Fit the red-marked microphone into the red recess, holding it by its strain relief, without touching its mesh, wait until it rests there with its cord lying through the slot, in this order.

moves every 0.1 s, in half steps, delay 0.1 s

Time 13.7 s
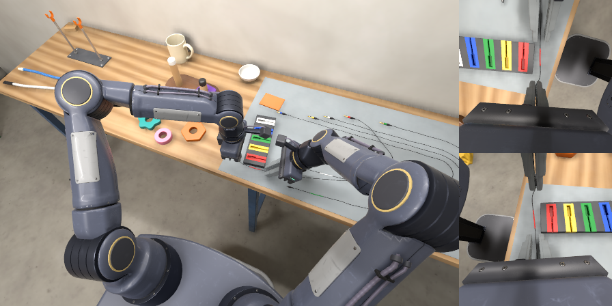C560 R521684334441580512520500598014e558581271 L498674341505600499473500404002e419598340

hold
hold
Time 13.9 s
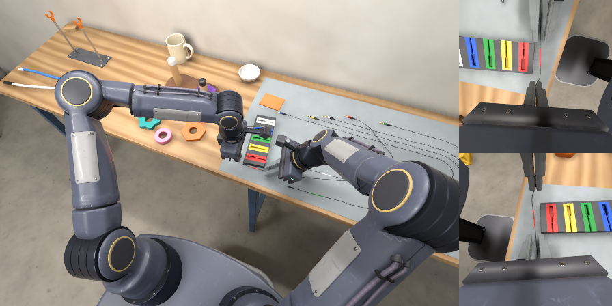C560 R521683334441580512521500598014e558581271 L498674341505600499473500404002e419598340

hold
hold
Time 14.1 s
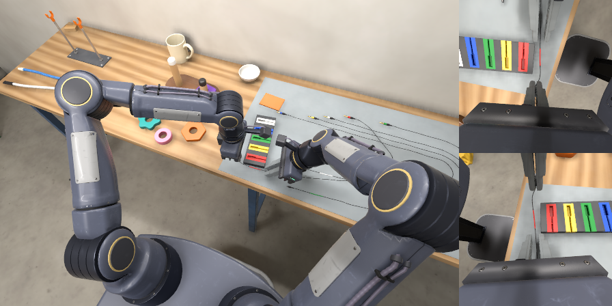C560 R521683334441580512520500598014e558581271 L498674341505600499473500404002e419598340

hold
R499498498500502500497
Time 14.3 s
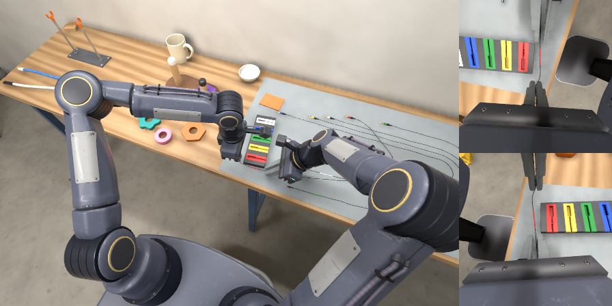C560 R521683334441580512520500598009e558581271 L498674341505600499473500404002e419598340

hold
R499500498500500500497
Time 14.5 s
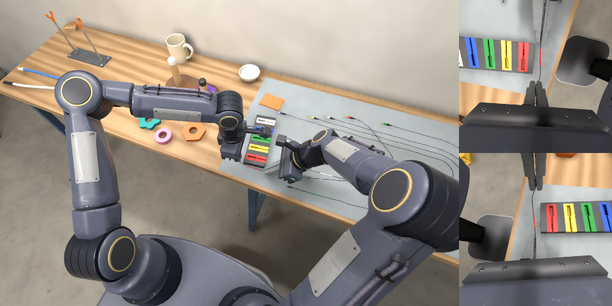C560 R521683334441580512521500598002e558581271 L498674341505600499473500404002e419598340

hold
hold
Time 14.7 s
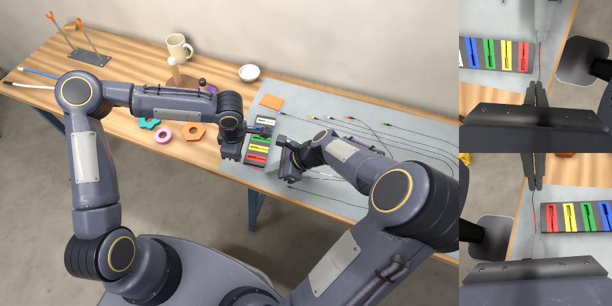C560 R521683334441580513521500598000e558581271 L498674341505600499473500404002e419598340

hold
R504496499502502499500 L501498497499500498500
R508492499501504497500 L504498499499500496500
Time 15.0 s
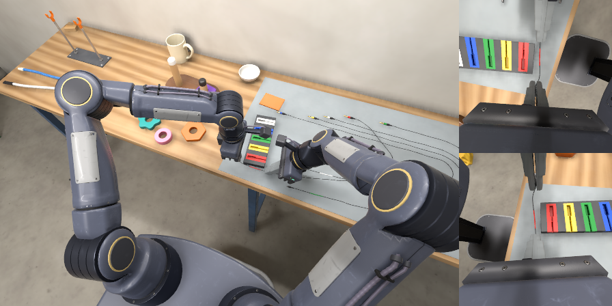C560 R521684334441580512521500598000e558582271 L498674341505600499473500404002e419598340

R513488499499506498500 L509500501498500494500
R517486500499508498500 L517502504499500492500
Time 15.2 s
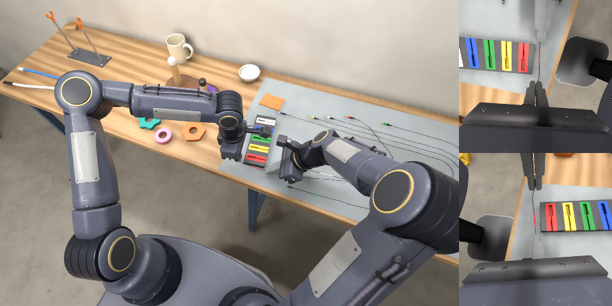C560 R522683334442580514522500597000e558581270 L499674341506600498473500404002e419598340

R527486502499512498500 L522504506498500490500
R532488504499514498500 L526504507497500488500
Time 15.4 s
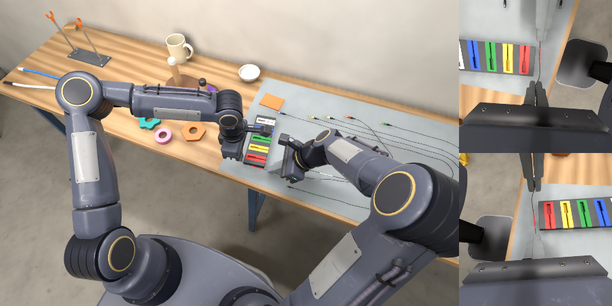C560 R523682334442580515525500597000e558580269 L500674342509600498473500404002e419599341

R535492507499514498500 L530508510497500486500
R536494509499514498500 L532512511496500484500
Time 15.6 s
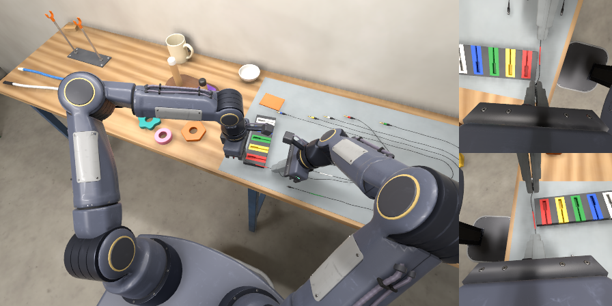C560 R527681335444581517530500595000e558579268 L503675343513599496473500404002e419600342

R532498511499514496500 L530512510497500486500
R530502511499514496500 L526512507497500486500
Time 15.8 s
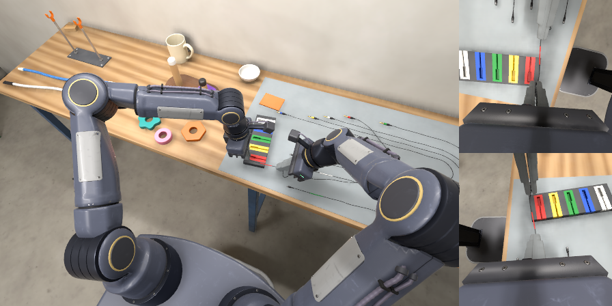C560 R531680336445581520534500594000e559579267 L506676344518598495473500404002e419603343

R525504509501514497500 L522512506497500486500
R520506507501512497500 L517510504497500488500
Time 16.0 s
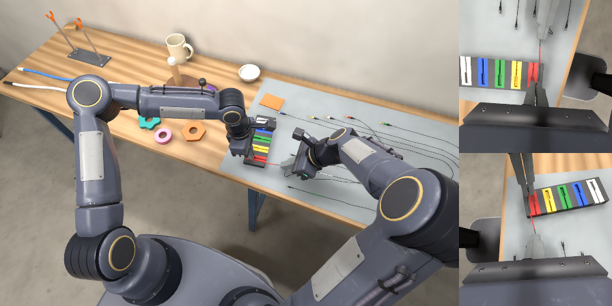C560 R534680337447582522539500592000e559579267 L509678345522597494472500404002e420605344

R514506503499510498500 L510508503498500490500
R509504501499508498500 L506506500
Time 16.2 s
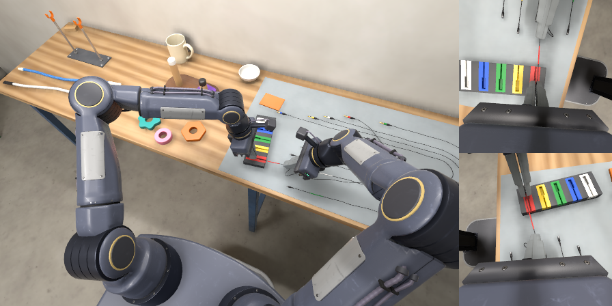C560 R536681338449582525543500590000e559579266 L511679345527596492473500404002e419607345

L502504499499500496500
R502500499
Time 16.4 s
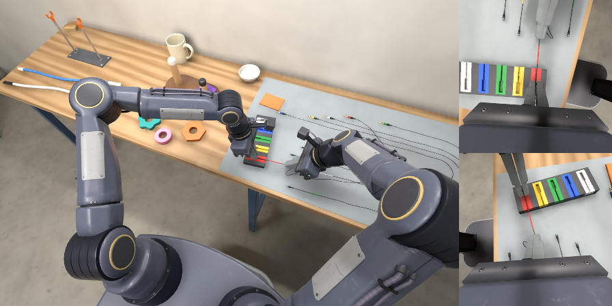C560 R537682338450583526546500589000e559579267 L512680346529595492472500404002e418608345

hold
hold
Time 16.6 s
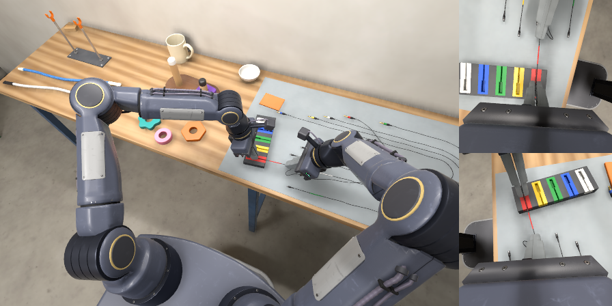C560 R537682338451583526547500588000e559579267 L512680346530595491472500404002e418608345

hold
R499500498
R499504498 L499500498
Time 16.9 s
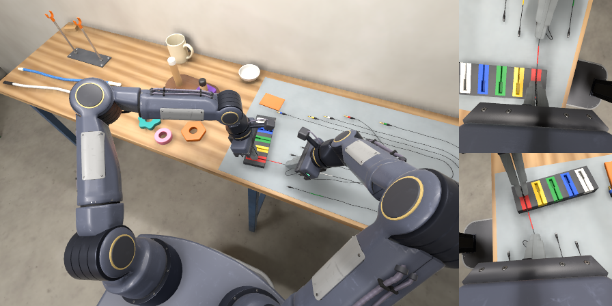C560 R538682339451583526547500589000e559579267 L512680346530595491472500404002e418608345

R501506497 L499502498
R501506497 L501504497
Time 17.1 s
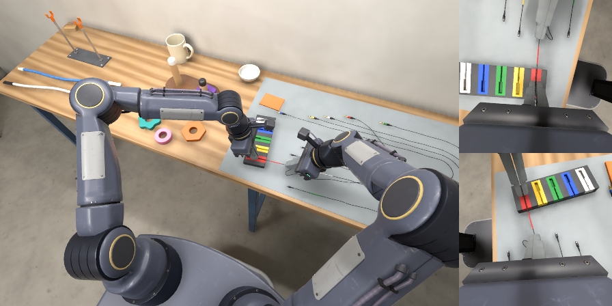C560 R538683339450583526546500589000e559579267 L512680346530595491473500404002e418608345

R499506498
R499504498
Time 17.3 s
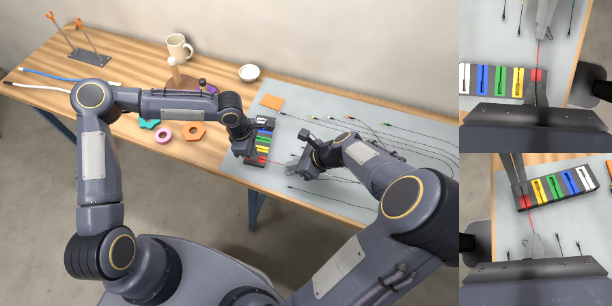C560 R538683338450583526547500589000e560580267 L513681345530595491472500404002e418608346

hold
L499500498500500500514
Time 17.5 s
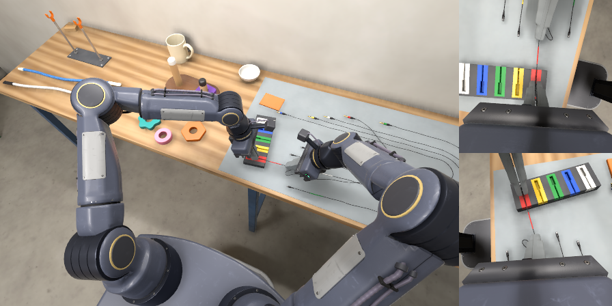C560 R538684338451583526547500589000e560580267 L513681345530595491472500404002e419608346

hold
hold
hold
